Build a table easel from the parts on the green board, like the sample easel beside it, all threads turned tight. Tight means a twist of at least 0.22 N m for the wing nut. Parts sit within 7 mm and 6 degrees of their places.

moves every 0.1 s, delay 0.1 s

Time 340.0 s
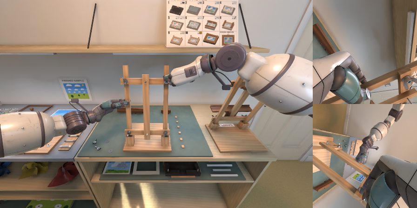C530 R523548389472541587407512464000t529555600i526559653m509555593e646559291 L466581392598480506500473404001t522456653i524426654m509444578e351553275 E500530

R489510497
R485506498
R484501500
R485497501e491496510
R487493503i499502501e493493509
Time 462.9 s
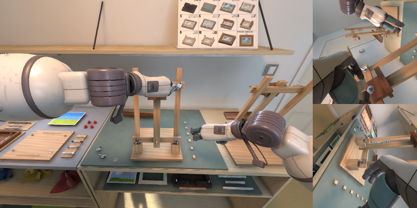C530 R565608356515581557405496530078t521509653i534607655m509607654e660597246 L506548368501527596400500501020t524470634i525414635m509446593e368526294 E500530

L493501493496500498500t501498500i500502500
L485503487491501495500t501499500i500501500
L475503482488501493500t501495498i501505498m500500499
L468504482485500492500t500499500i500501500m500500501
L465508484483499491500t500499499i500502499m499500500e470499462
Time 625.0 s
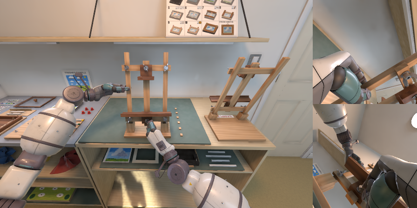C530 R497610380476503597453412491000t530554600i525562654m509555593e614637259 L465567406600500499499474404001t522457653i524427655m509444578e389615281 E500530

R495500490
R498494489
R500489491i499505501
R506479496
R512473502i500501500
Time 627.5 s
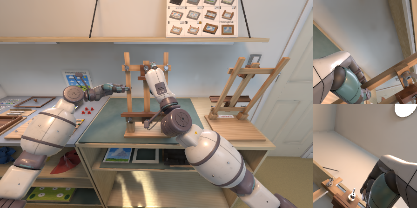C530 R499538386483498598475403494000t530554600i526560654m509555593e603625285 L466567406600500499499474404001t522457653i524427655m509444578e389615281 E500530

R499491519e493493512
R500497510e496497505
Re498499501
hold
hold
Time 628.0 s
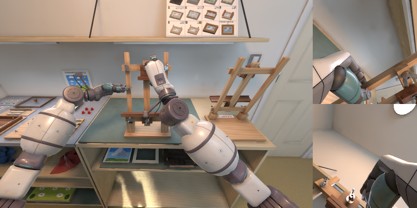C530 R499534393483497598477403493000t530554600i526560654m509555593e598622290 L466567406600500499499474404001t522457653i524427655m509444578e389615281 E500530

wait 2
R501502502
R501503506
R501504511
R500504514
R500503511
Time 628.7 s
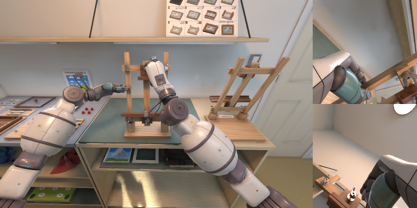C530 R499535395483497598477403493000t530554600i526560654m509555593e597623290 L466567406600500499499474404001t522457653i524427655m509444578e389615281 E500530

hold
hold
hold
hold
R501506498e501503497
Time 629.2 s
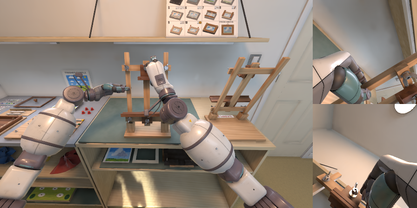C530 R499536398483497598477403493000t530554600i526560654m509555593e596623290 L466567406600500499499474404001t522457653i524427655m509444578e389615281 E500530

R500512496e500508493
R497514496e496510491
R493512497500500501500e492509493
R489509498e490507497
R486508498e488506500
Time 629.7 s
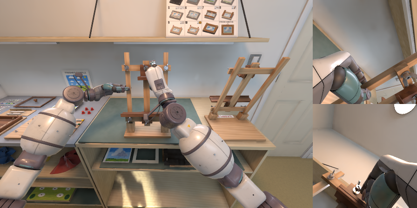C530 R498541396483497598477403493000t530554600i526560654m509555593e594627287 L466567406600500499499474404001t522457653i524427655m509444578e389615281 E500530

R485502500
R485497501
R487492502
R489488502
R494486503
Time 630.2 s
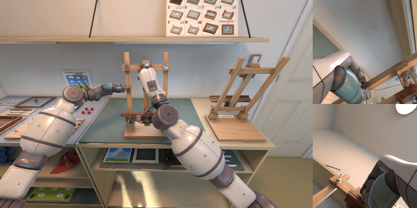C530 R491541396483497598477403493000t530554600i526559653m509555593e588627289 L466567406600500499499474404001t522457653i524427655m509444578e389615281 E500530

R499485504
R505486504
R509487503i500502501e511487508
R512491502e514489504
R515494501e513494500
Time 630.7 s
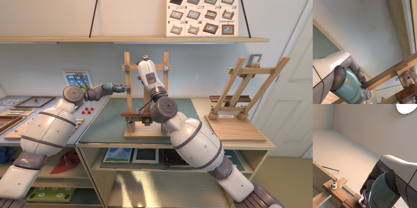C530 R491534398483497598477403493000t530554600i526559653m509555593e589622293 L466567406600500499499474404001t522457653i524427655m509444578e389615281 E500530

R516499500
R515504499
R513509498
R510512497
R505514497i500498499
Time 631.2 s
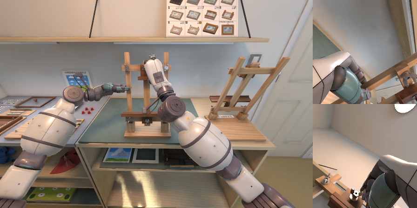C530 R498534398483497598477403493000t530555600i526562654m509555593e595622291 L466567406600500499499474404001t522457653i524427655m509444578e389615281 E500530

R500514496
R494514496i500497499
R490512497i501493498
R487509498e491505499
R485505499i500496499
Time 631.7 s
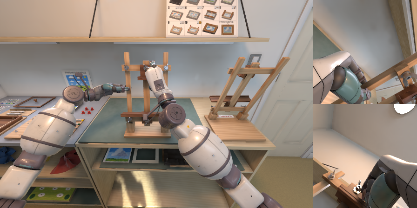C530 R498541396483497598477403493000t530555600i525563654m509555593e593628286 L465567406600500499499474404001t522457653i524427655m509444578e389615281 E500530

R484499500i500498499
R485495501
R488490502
R492487504
R497486504
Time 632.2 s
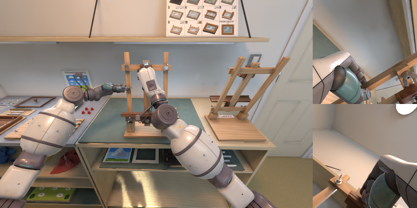C530 R491541397483497598477403493000t530553600i526558653m509555593e587628289 L466567406600500499499474404001t522457653i524427655m509444578e389615281 E500530

R501485504e505486511
R506486503i499501500
R510488503i499502501
R507494502
R503497500i499502501 Lt502478492i504524490
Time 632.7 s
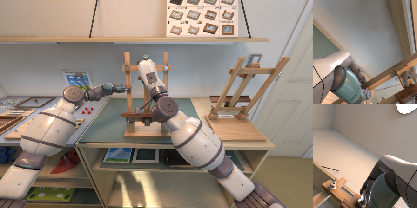C530 R492534399483497598477403493000t530553600i526558653m509555593e589622294 L466567406600500499499474404001t522457653i524427655m509444578e389615281 E500530

Ri499502501
hold
R502500500
R507499501
R513499501
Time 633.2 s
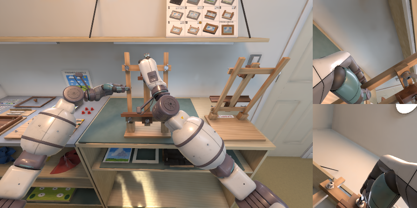C530 R492533399483497598477403493000t530554600i526560654m509555593e590622294 L466567406600500499499474404001t522457653i524427655m509444578e389615281 E500530

R516502500
R515506498
R511510497
R507514496
R502515496i500499500e503508491
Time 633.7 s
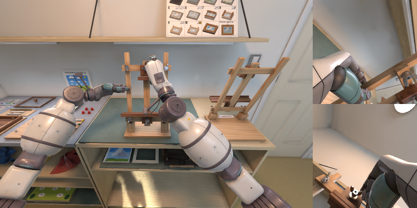C530 R499535398483497598477403493000t530554600i526561654m509555593e594624290 L466567406600500499499474404001t522457653i524427655m509444578e389615281 E500530

R498515496i500498499e500508492
R493512497e494509494
R488511498i500497499e489509496 Lt503479493
R485507499i500497499e488505499
R484502499i501494498e487502503
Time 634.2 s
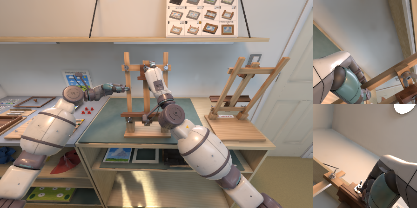C530 R497542397483497598477403493000t530555600i525562654m509555593e593628286 L465567406600500499499474404001t522457653i524427655m509444578e389615281 E500530

R485496500i500496499
R486493502i500497499
R490488503i499500500
R494487504i499501500
R499485504
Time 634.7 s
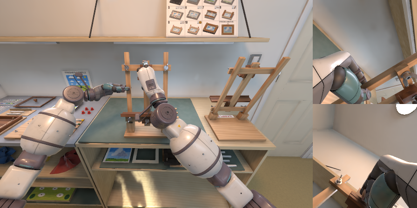C530 R490540397483497598477403493000t530554600i526557653m509555593e587627289 L466567406600500499499474404001t522457653i524427655m509444578e389615281 E500530

R503485503i499502501
R508487503i499502501
R512490502e514489505
R516495501i499503501e517492501
R517499500e515497497
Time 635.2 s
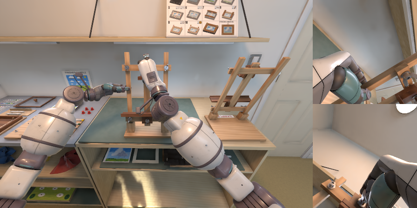C530 R492534399483497598477403493000t530554600i526559653m509555593e589622293 L466567406600500499499474404001t522457653i524427655m509444578e389615281 E500530

R515505499e511503493
R513508498e509506490
R509512497i500498499e505509489
R505514497i500497499e502511488
R500515496e497512489
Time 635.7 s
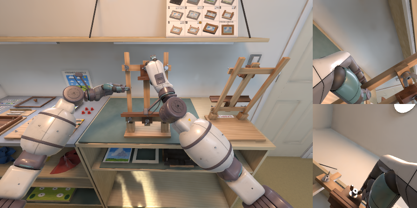C530 R499536398483497598477403493000t530555600i525563655m509555593e595624290 L466567406600500499499474404001t522457653i524427655m509444578e389615281 E500530

R495514496i501494498e494511491
R491512497i500497499e491510494
R487509498i500496499e488508497
R485505499i500496499
R485501500
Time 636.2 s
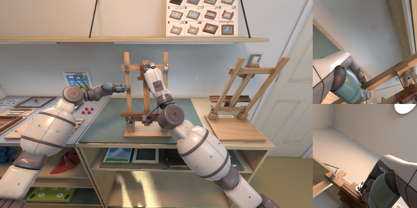C530 R497542397483497598477403493000t530555600i525562654m509555593e591629286 L465567406600500499499474404001t522457653i524427655m509444578e389615281 E500530

R489499500
hold
Ri500499500
hold
R500499500i500501500
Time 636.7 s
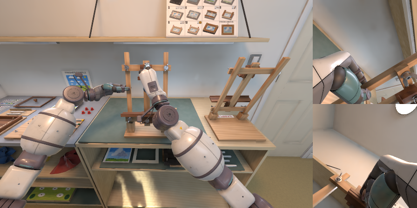C530 R492543397483497598477403493000t530554600i526557653m509555593e588629287 L466567406600500499499474404001t522457653i524427655m509444578e389615281 E500530

R495495501
R491491502i499501500
R491488503i499502501
R496487504
R501485504i499503501e505486512
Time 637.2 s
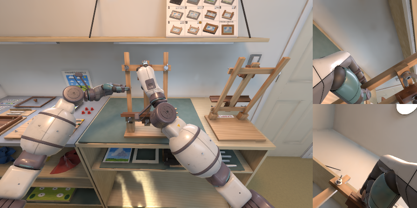C530 R490540398483497598477403493000t530553600i526557653m509555593e586628290 L466567406600500499499474404001t522457653i524427655m509444578e389615281 E500530

R506485504e510486510
R510488503e511490506
R513493502i499503501e512494502
R515497501e513497498
R516501500e512500495
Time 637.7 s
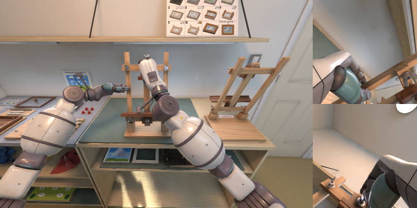C530 R493534399483497598477403493000t530554600i526560654m509555593e590622294 L466567406600500499499474404001t522457653i524427655m509444578e389615281 E500530

R515506498e511504491
R512510497e508508489
R507513496i500498499e503510489
R502515496i500496499e499512489
R497514497i500497499e495512490
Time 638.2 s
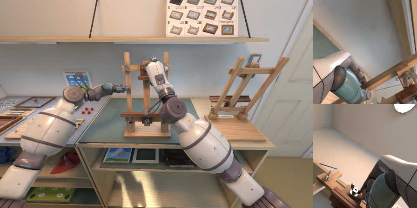C530 R499537398483497598477403493000t530555600i525564655m509555593e594624289 L466567406600500499499474404001t522457653i524427655m509444578e389615281 E500530

R493513497i501493498e492511492
R489511497i500496499e490508495
R486508498i500496499e488506498
R485502499i500496499e487502503
R484498501e488499506
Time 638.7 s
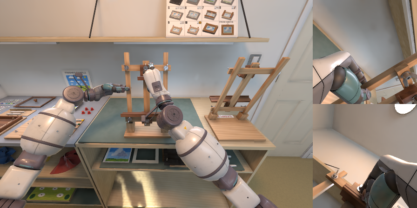C530 R496543397483497598477403493000t530555600i526561654m509555593e590629286 L465567406600500499499474404001t522457653i524427655m509444578e389615281 E500530

R485492502i500497499e490495510
R488489503e493492512
R494487503i500499500e497490511
R499485504e500489511
R503484503i499501500e504488510
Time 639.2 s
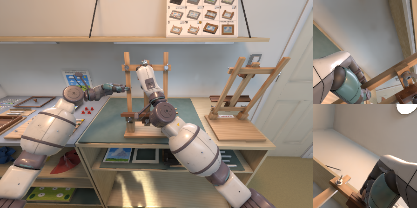C530 R490539398483497598477403493000t530554600i526557653m509555593e586627290 L466567406600500499499474404001t522457653i524427655m509444578e389615281 E500530

R507487503i499501500e508490507
R512490502i499502500e511492504 Lt503478492i504523491
R515495502e513495500
R516499501i499502501e513498496
R516503499i499503501e512502493
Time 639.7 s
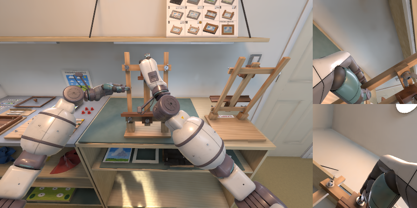C530 R494533400483497598477403493000t530553600i526558653m509555593e590622293 L466567406600500499499474404001t522457653i524427655m509444578e389615281 E500530

R514509498e509506490
R510512497i499500500e506509489
R505513497i500498499e501511489
R501514496e498511490
R500509493e500507492
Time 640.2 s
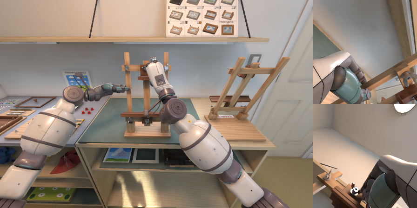C530 R499537399483497598477403493000t530555600i525563655m509555593e594625289 L466567406600500499499474404001t522457653i524427655m509444578e389615281 E500530

R500502490i500497499e503503496
R497497489i500496499e504499499
R495495490i500496499e502497502
R497489494e503493506
R500488498i500499500e505490508
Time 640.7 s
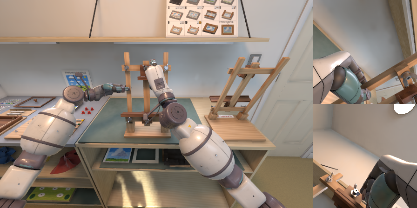C530 R498538394483497598477403493000t530555600i526560654m509555593e595627287 L466567406600500499499474404001t522457653i524427655m509444578e389615281 E500530

R502490500e504492506
R501496500e502497502
hold
hold
R502500491
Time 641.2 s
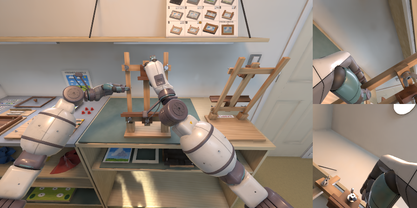C530 R499535393483497598477403493000t530554600i526560654m509555593e596624289 L466567406600500499499474404001t522457653i524427655m509444578e389615281 E500530

R503500482
R504501478
R504500479
R503500488
R501500496
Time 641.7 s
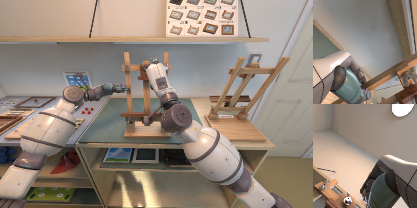C530 R500535384483497598477403493000t530554600i526560654m509555593e599625286 L466567406600500499499474404001t522457653i524427655m509444578e389615281 E500530

hold
hold
Ri500501500
Rt500501506i499509503
Rt498494530i497531505
Rt494467551i496550504
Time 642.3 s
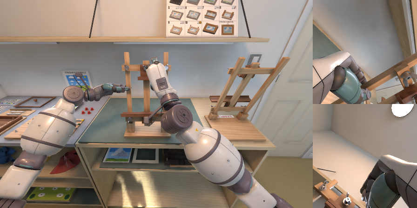C530 R500535384483497598477403493000t530554603i525564655m509555593e600626285 L466567406600500499499474404001t522457653i524427655m509444578e389615281 E500530

Rt493438545i497558498
Rt494442524
Rt497461503i499525495
Rt499484497i500510497
hold
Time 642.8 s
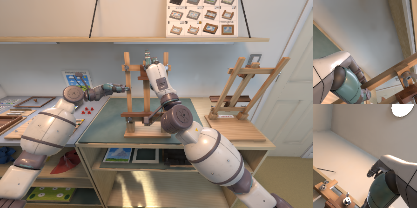C530 R500535384483497598477403493080t522490653i522626654m509555593e600626285 L466567406600500499499474404001t522457653i524427655m509444578e389615281 E500530

R500500500499500499500t500502500i500494501
R499500500499501496500t500507501i500489502
R498500500500502492500t500510501i500490501
R498500500500502487500t500511500i500492500e528470512
R498500500499502483500t500511500i500491500
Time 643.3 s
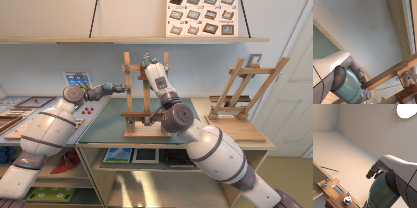C530 R500535384485499599466406494068t522497653i522617655m509555593e606619288 L466567406600500499499474404001t522457653i524427655m509444578e389615281 E500530

R499499500499502482500t499511500i499490500
R498500501498502482500t500511500i500489500
R497500501498502481500t500511500i500489500e531447515
R498499501498502481500t500511500i500489500
R498499502497501481500t500511500i500489500
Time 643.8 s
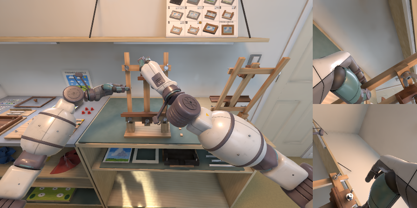C530 R499535385490504599439420497046t522512653i522602655m509555593e620600295 L466567406600500499499474404001t522457653i524427655m509444578e389615281 E500530

R497499502497500481500t500510500i501489500
R497499503497500481500t500509500i501489500
R496499503496500481500t500509500i501489500e515443510
R496499503496500481500t500509500i501489500e511442509
R496499503496499482500t500509500i501489500e509444506
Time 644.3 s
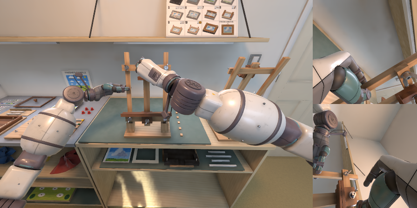C530 R497534386494511599416446501023t521527653i523585655m509554593e629572301 L466567406600500499499474404001t522457653i524427655m509444578e389615281 E500530

R496498503496499482500t500510500i500495500
R496499503496499481500t500506500i500498500
R496499503496499481500t500505498i501493498m500500499
R496498503495498482500t500499500i500499500m500499500
R495498504495498482500t500502500i500499500m500500501e495445501
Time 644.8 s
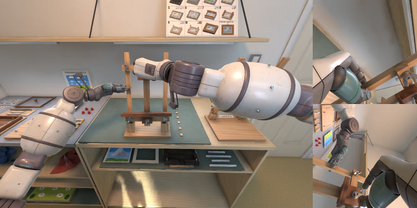C530 R494533388498519598402480501006t522538652i524574654m509554592e631540304 L466567406600500499499474404001t522457653i524427655m509444578e389615281 E500530

R495499504495498482500m500500501e492445501
R495500505495498483500t500504500e489450499 Le500499501
R496500506496497484500t501510497i502489497m500500498e490456498
R498501508497498488500t500499500i500501500m500500499e490468499
R499500507497499492500t500501500i500499500
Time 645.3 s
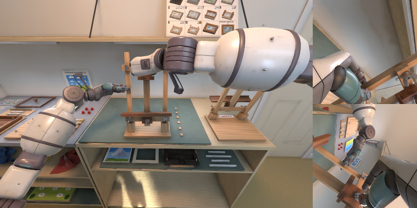C530 R492533390499524597400508497000t522543652i525570653m509554592e627519304 L466567406600500499499474404001t522457653i524427655m509444578e389615281 E500530

R500500505498499496500t500507498i500495498m500500498
R500500502t501517495i502484495m500500496
R500501500499500500500t499496501i499504501m500500501
Rt499491503
hold
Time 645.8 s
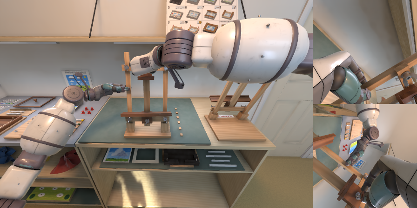C530 R492533392500526597401513496000t522546651i525569653m509554591e625513303 L466567406600500499499474404001t522457653i524427655m509444578e389615281 E500530

hold
R499500503
R499500508501500499500
R499502512
R499504515
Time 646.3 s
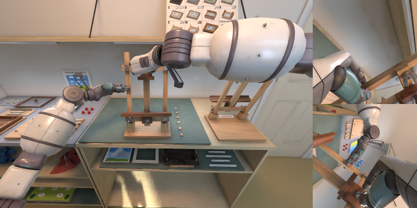C530 R491533394500525597401514497005t521540653i524575654m509554593e624513304 L466567406600500499499474404001t522457653i524427655m509444578e389615281 E500530

R500503511
hold
hold
R500500500
hold
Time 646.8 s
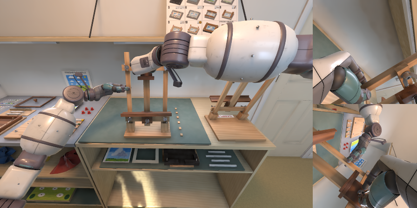C530 R491534397500525597401514497005t521540653i524575654m509554593e622514305 L466567406600500499499474404001t522457653i524427655m509444578e389615281 E500530

R500501500500502508500
R500500499500505520500
R501501500500507528500
R501500500501508531500
R500500500502508532500t501501500e498575505
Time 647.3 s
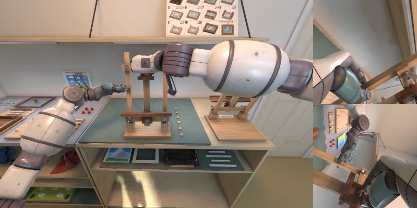C530 R492535397500527596401484504005t520539653i524575655m509554593e625529307 L466567406600500499499474404001t522457653i524427655m509444578e388615281 E500530

R500501500502508532500
R500500499502508531500
R500500499502508531500t502501500i500500501
R500500500502509532500t503501500e472572499
R499501500502509532500t503502500
